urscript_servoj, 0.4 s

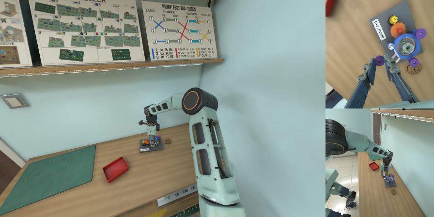R joints 6 51 37 85 -34 56 -45, 570 169 902, 0 0 -100, 100 -9 0, 23. Torso joints 376. Base. Camera 10 129 1535, 85 -5 -52, -6 -100 0
servoj([0.1118, 0.8855, 0.6456, 1.4915, -0.5990, 0.9741, -0.7802])
rq_move(212)
set_torso([0.376])
set_base([0.000, 0.000, 0.0000])

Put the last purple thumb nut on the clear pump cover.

servoj([0.1685, 0.9705, 0.8112, 1.3838, -0.7340, 1.1050, -1.5761])
rq_move(254)
